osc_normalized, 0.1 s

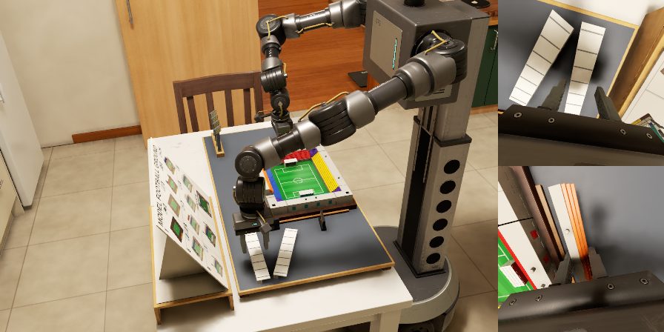R 444 -171 64, 0 0 -100, 1 -100 0, 27. L 655 372 83, 0 0 -100, 100 0 0, 54. Base. Camera 816 1438 1090, -12 -82 -56, -98 19 -6

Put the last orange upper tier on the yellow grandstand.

[-0.027, 0.053, 0.103, -0.001, 0.000, 0.089, 0.99, 0.000, 0.000, 0.000, 0.000, 0.000, 0.000, 0.02, 0.000, 0.000, 0.000]
